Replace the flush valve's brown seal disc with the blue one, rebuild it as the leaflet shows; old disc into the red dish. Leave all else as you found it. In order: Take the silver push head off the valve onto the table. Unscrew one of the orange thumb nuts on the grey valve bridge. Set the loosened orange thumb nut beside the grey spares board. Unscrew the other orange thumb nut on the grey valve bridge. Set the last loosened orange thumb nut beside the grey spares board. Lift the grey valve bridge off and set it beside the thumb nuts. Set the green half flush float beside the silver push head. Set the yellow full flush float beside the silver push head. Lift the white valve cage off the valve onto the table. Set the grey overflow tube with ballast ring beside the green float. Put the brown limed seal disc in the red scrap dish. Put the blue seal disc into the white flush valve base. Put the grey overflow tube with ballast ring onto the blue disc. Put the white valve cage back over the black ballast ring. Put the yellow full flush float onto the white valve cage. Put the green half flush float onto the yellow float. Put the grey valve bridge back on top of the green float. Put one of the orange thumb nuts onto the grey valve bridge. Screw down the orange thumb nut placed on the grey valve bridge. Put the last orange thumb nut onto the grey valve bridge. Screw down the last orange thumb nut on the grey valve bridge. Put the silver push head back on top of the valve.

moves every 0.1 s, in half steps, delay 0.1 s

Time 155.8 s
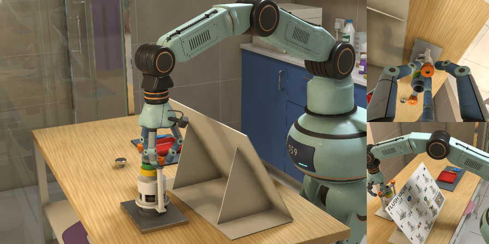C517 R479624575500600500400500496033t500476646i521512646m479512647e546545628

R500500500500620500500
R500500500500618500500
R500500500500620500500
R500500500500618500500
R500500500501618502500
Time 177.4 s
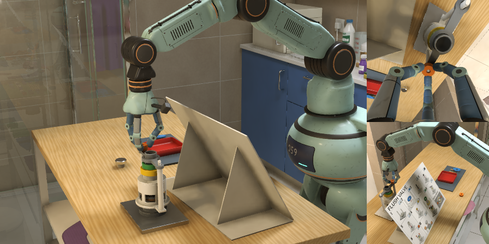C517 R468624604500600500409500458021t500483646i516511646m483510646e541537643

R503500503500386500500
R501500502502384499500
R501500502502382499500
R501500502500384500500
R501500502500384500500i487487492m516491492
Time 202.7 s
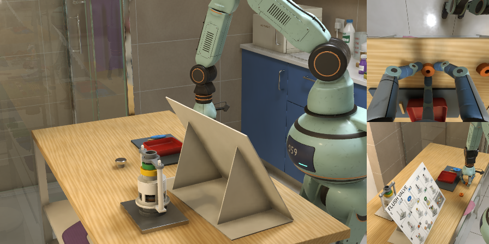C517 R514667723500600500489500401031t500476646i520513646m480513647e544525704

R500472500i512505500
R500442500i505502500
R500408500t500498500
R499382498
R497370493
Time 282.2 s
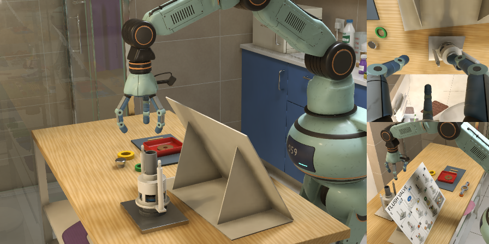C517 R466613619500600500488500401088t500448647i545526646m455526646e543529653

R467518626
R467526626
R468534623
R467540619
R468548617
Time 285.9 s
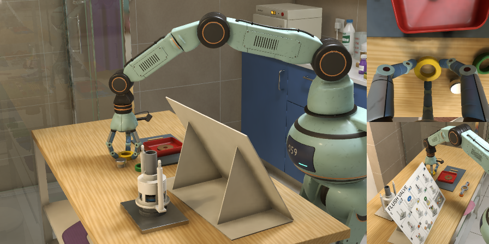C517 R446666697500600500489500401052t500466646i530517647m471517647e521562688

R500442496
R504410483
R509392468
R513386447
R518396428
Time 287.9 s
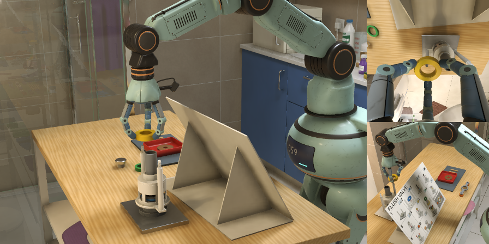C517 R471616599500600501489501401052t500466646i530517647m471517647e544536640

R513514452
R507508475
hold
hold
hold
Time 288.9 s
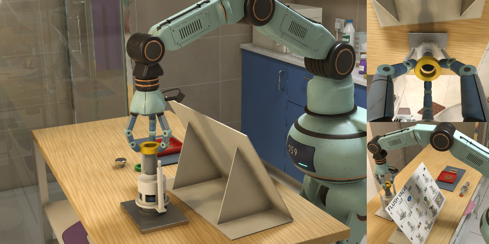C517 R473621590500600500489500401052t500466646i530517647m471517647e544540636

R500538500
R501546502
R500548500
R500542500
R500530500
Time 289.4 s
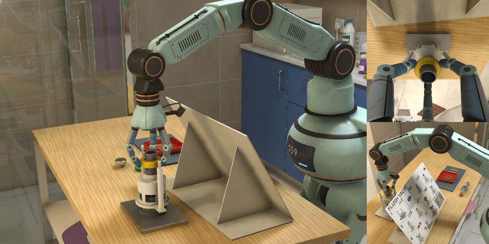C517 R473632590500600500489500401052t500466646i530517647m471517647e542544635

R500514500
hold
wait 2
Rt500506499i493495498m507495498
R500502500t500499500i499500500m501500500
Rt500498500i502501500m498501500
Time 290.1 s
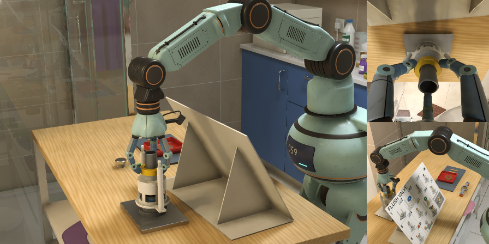C517 R473635590500600500489500401053t500466646i530517647m470517647e542544635

Rt500496500i503502500m497502500
Rt500493500i507504500m493504500
R500496500
R500474500i504502500
R499448503
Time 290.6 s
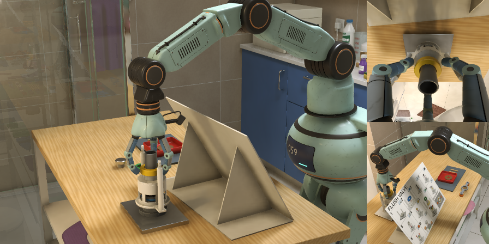C517 R473634590500600500489500401068t500458647i537521647m463521647e542543635

R493426514
R485418532
R470428564
R457446595
R454466614
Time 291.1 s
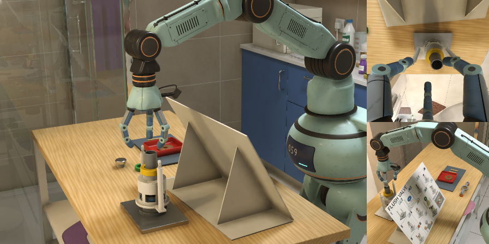C517 R469615600500600500489500401070t500457647i537521647m463522647e542536643

R457480621
R466496622
R473506623
R482518626
R490526625
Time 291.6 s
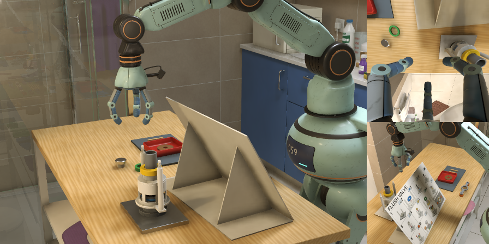C517 R460612630500600500489500401070t500457647i537521647m462522647e540531656

R500538621
R506552616
R508570605
R510586589
R507604555
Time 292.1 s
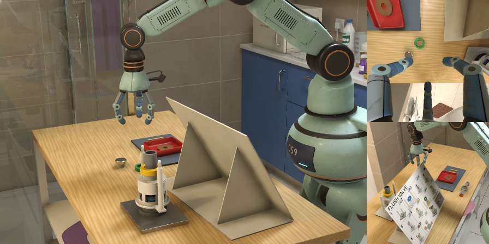C517 R460628664500600500489500401070t500457647i537521647m462522647e538529672

R505618528
R501610508
R501596502
R500572500
R500550500
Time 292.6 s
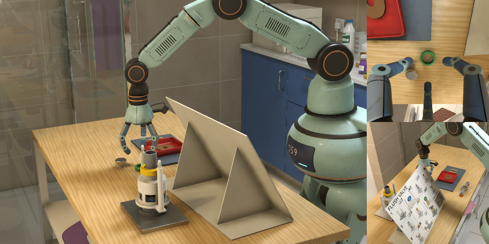C517 R461656670501600500489500401070t500457647i537521647m462522647e529542673

R502526499
hold
hold
R500500500
R500502500t500505500i495498500m505498500
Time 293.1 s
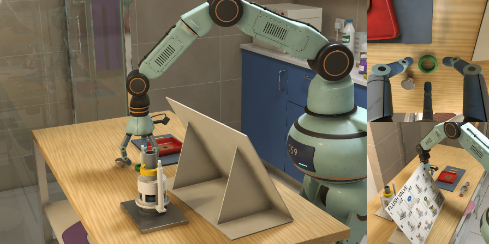C517 R461661670500600500489500401070t500457647i537521647m462522647e528544673

R500512500500502500500
R501524497t500505500i495497500m505497500
R499526498t500505500i496497500m504497500
R499520498t500505500i495497500m504497500
R500510500t500505500i495497500m505497500
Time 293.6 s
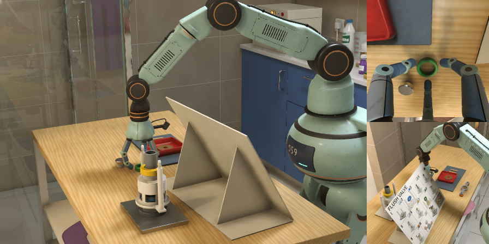C517 R461666670500600500488500401055t500465647i530518647m469518647e527547673

Rt500505500i495497500m505497500
Rt500505500i495497500m505497500
Rt500505500i495497500m505497500
Rt500502499i497498499m503498499
Rt500506498i492495497m508495497
R500502500t500510496i487492494m513492494
Rt500512496i485492494m515492494
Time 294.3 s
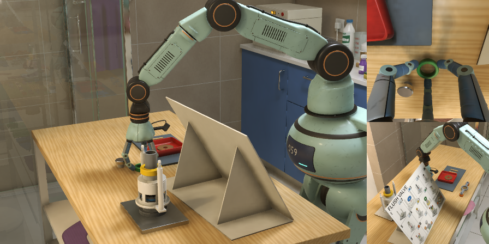C517 R461666670500600500488500401043t500470647i526514647m474515647e527547673

Rm514492494
Ri486493494
hold
hold
R500472500
R500442500
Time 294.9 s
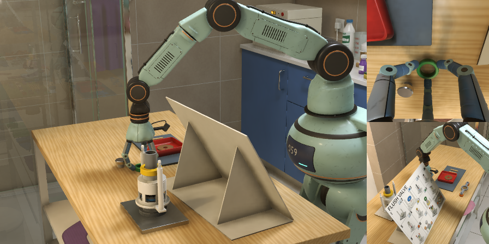C517 R461666670500600500488500401043t500471646i525514646m474515646e527547673

R499408498
R498386496
R498374484
R495378467
R493384445
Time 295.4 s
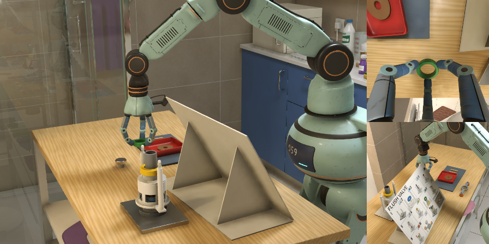C517 R461641668500600500488500401043t500471646i525514646m474515646e535533673

R491398426
R491418404
R494436390
R500456379
R506472372
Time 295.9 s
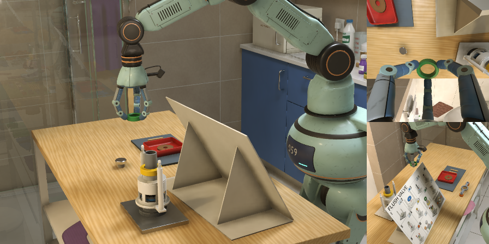C517 R459614643500600501488500401043t500471646i525514646m474515646e540529660

R517488372
R528498372
R536508375
R540518382
R543522394
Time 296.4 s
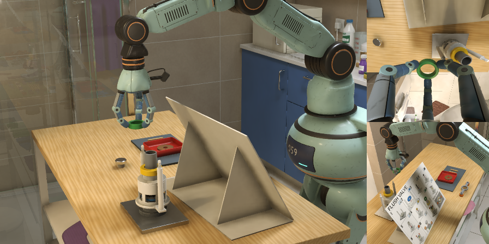C517 R465613609500600501488501401043t500471646i525514646m474515646e542535644

R540524412
R530524436
R519522458
R509512479
R504504494
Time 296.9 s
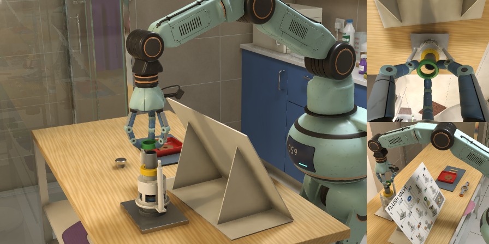C517 R473618591500600501488501401043t500471646i525514646m474515646e544538637

hold
hold
R498504501
R498508501
R498512501
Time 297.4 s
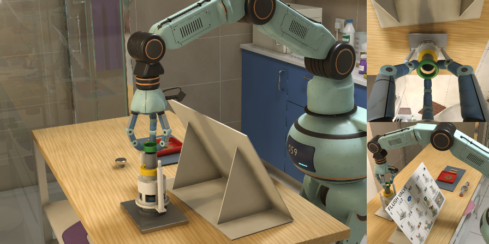C517 R473619590500600500488500401043t500471646i525514646m474515646e544539636

R500516500
R500530500
R500544500
R500544500
R500532500
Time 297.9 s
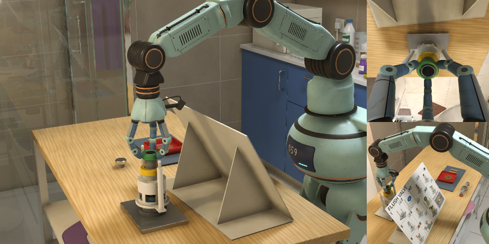C517 R473627590500600500488500401043t500471646i525514646m474515646e543542635

R500518500
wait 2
R500500500
Rt500508497i490494496m510494496
R500502500t500503499i497498499m504498499
Rt500499500i501501500m499500500
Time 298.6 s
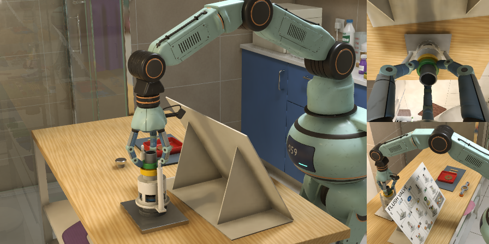C517 R473631590500600500488500401043t500470646i525514646m474515646e542543635

Rt500497500i502502500m497501500
Rt500495500i504502500m496502500
Rt500492500i507504500m493504500
R500496500t500494500m495504500
R500474500t500497500m497502500
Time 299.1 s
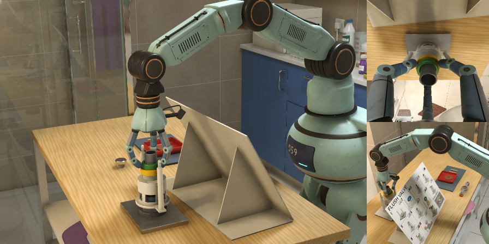C517 R473631590500600500488500401057t500463647i531518647m468518647e542542635

R501444502i501501500
R504412509
R509388522
R516386545
R525396567
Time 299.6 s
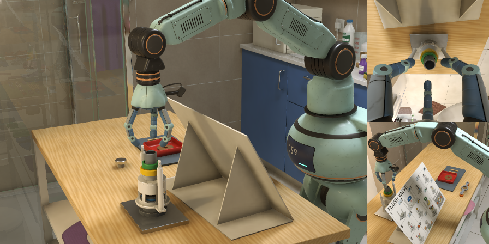C517 R475610593500600500488500401061t500461647i533519647m467519647e548530641

R534414588
R539432601
R542448614
R544464618
R545480622
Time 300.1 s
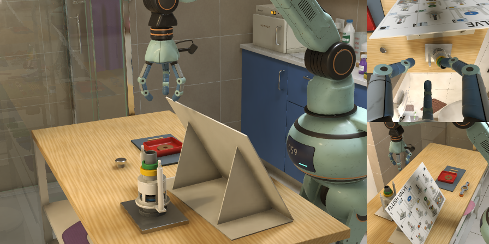C517 R484591616499600499488499401061t500461647i533519647m467519647e560512655

R546492624
R549504625
R548514623
R545524622
R545532622
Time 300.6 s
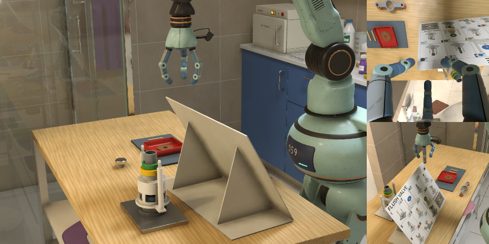C517 R497590649499600499488499401061t500461647i533519647m467519647e576500670

R547542619
R545550616
R543560610
R541568606
R539580601
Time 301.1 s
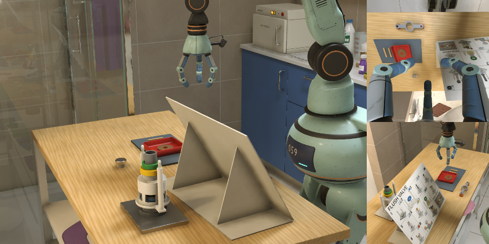C517 R510604683500600499488499401061t500461647i533519647m467519647e584497679

R535588591
R531600580
R525610567
R518620549
R511622532503502501500
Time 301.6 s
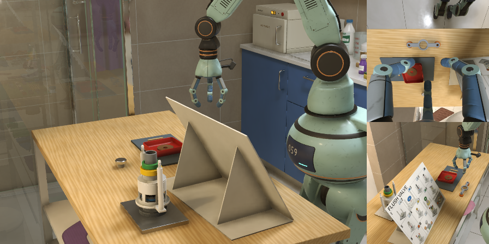C517 R518627703500600499488499401061t500461647i533519647m467519647e574500686

R507616517
R504602505
R503580501
R500554500
R500528500
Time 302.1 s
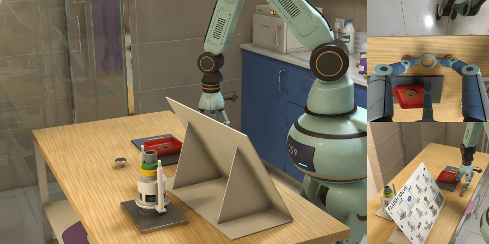C517 R520656708500600500487500401061t500461647i533519647m467519647e551515694

R502510499
hold
R500500500
R500502500t500505500i496497500m505498500
R500514500
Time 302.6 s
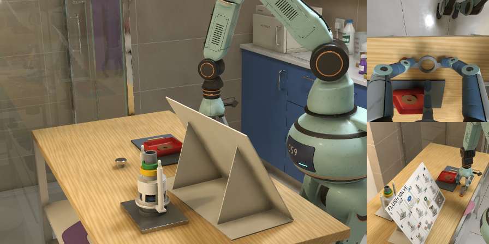C517 R520659708500600500487500401059t500462647i533519647m467519647e551516694

R500524500500498500500t500505500i496497500m505498500
R500526500t500505500i496498500m504497500
R500520500t500505500i496498500m504497500
R500510500t500505500i496498500m504497500
Rt500499500i496498500m500499500
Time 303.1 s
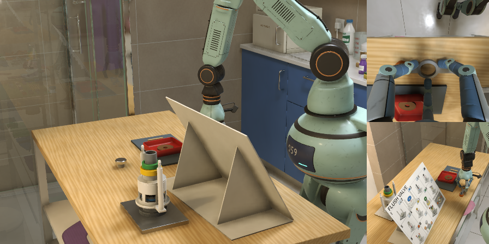C517 R520664708500600500488500401046t500470647i527515647m473515647e547520695

R502502499t500503499i496498499m504498499
Rt500508498i491495497m510495497
Rt500512496i487493495m515492494
Ri487493495m515492494
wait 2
R498472501
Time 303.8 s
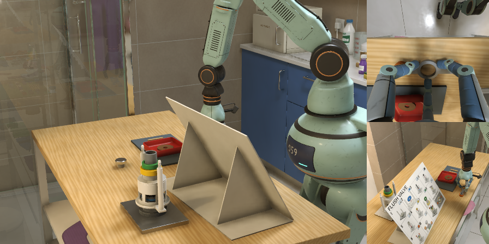C517 R520664708500600500488500401043t500471646i526515646m474515646e547520695

R498436501
R500400500
R499378498
R495366489
R490368476
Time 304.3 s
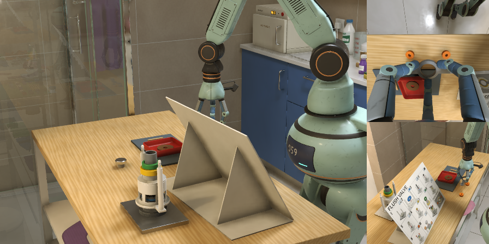C517 R520641708499600500488500401043t500471646i526515646m474515646e562507691

R480372456
R472380436
R467396419
R461408404
R456422393
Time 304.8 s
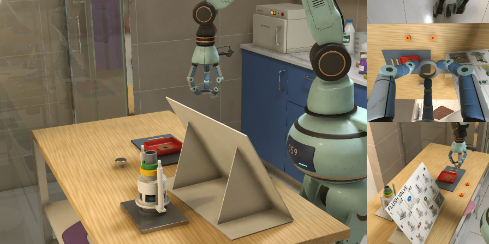C517 R513607689499600501488501401043t500471646i526515646m474515646e584496680

R454432383
R453446379
R450454373
R450464371
R449474370
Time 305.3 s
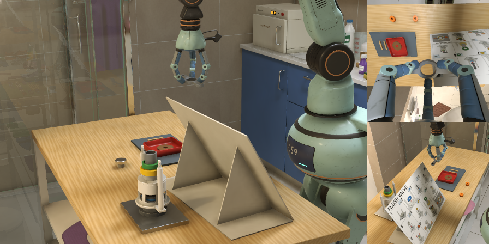C517 R500592657500600502488501401043t500471646i526515646m474515646e579499672

R448484368
R448494368
R450504367m514491495
R450514367
R450528367
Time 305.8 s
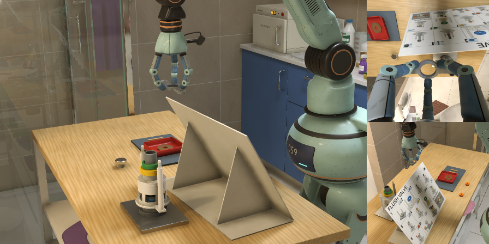C517 R486590622500600501488501401043t500471646i526515646m474515647e562510657

R450542371
R453562381
R461578393
R471592419
R481596449
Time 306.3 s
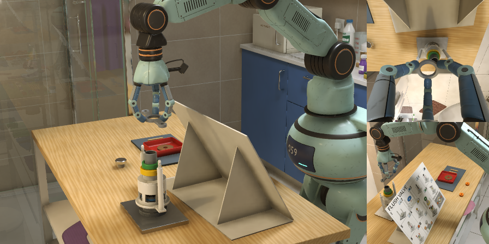C517 R475607593500600501488501401043t500471646i526515646m474515647e547533639

R490582476
R496560491
R501532497
hold
hold
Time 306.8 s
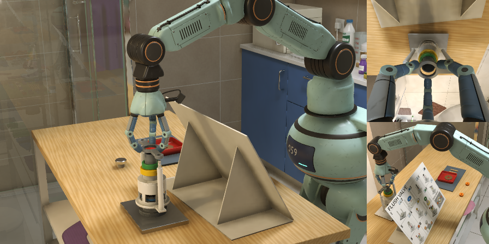C517 R473620590500600501488500401043t500471646i526515646m474515647e544539636

hold
R497504499500502500500
R497508499500504500500
R498514501
R500516500
R500518500
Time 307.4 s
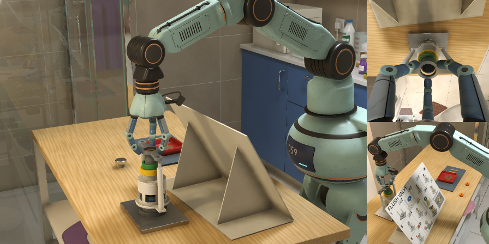C517 R473623590500600500486500401043t500471646i526515646m474515647e543540636

R500520500
R500518500
R500514500
R500508500
hold
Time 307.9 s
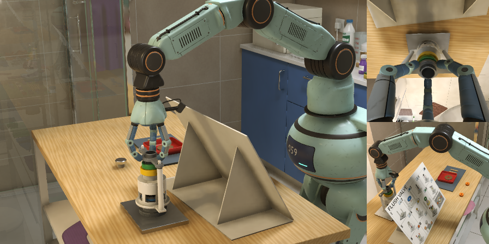C517 R473627590500600500487500401043t500471646i526514646m474515647e543541635

hold
R500502500t500508498i490495497m510493496
Rt500503499i496498499m504498499
R500502500t500499500i501501500m499501500
Rt500497500i503502500m497501500
Rt500495500i504502500m496502500
R500496500t500492500i506504500m493504500
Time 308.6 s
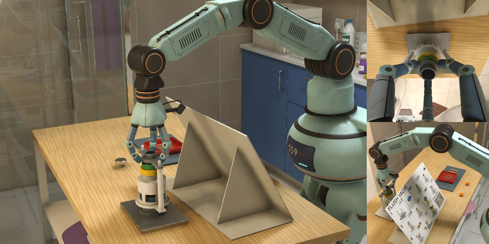C517 R473627590500600500486500401050t500468647i529516647m472516647e543542635

R500472500t500495500i504503500m495503500
R501440502t500497500
R505406511
R513388527
R526390554
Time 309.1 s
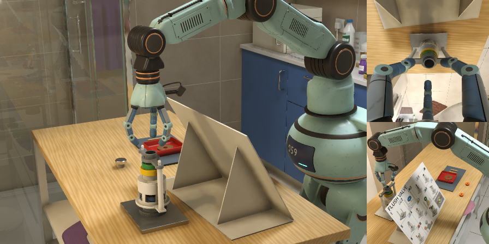C517 R474609592499600500486500401060t500462647i533519647m467519647e547533639

R539404579
R547424600
R554444612
R558464617
R560478620
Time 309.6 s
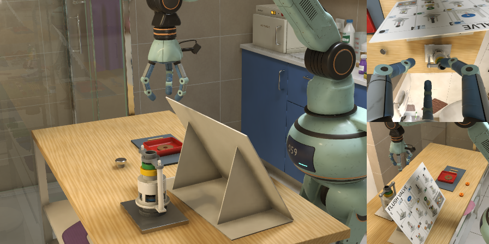C517 R488590619499600500487499401060t500462647i533519647m467519647e564509657

R561492622
R561502624
R561512622
R560522620
R557534619
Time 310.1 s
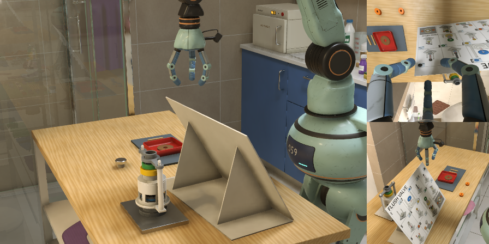C517 R505592652499600499487499401060t500462647i533519647m467519647e583497672

R557546617
R557558613
R554568605
R547582595
R543596588
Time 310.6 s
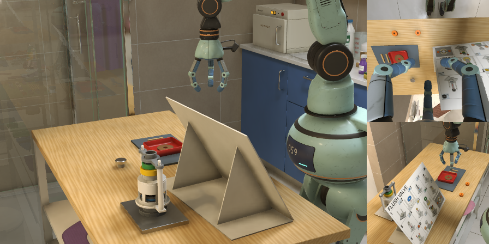C517 R519608681500600499487499401060t500462647i533519647m467519647e590495678

R536610572
R529620555
R519630536
R510634520
R503624507
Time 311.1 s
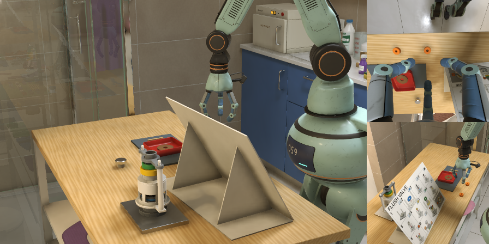C517 R526641693500600500487500401060t500462647i533519647m467519647e568503684

R502610504
R503582501
R502560499
R500532500
hold
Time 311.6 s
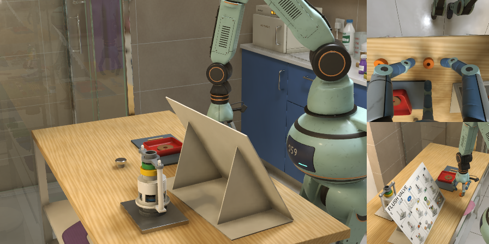C517 R526661694500600500487500401060t500462647i533519647m467519647e551515686

hold
hold
R503512497t500505500i496497500m505497500
R504524494
R503526497t500505500i496497500m505497500
R500520500t500505500i496498500m505497500
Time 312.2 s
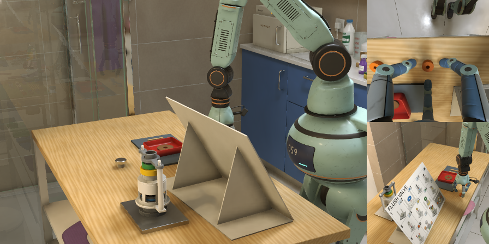C517 R526664693500600500487500401052t500466647i530517647m471517647e547518686

Rt500505500i496498500m505497500
R500502500t500505500i496498500m505497500
R500500500t500505500i496498500m505497500
Rt500505500i496498500m505497500
Rt500505500i496498500m505497500
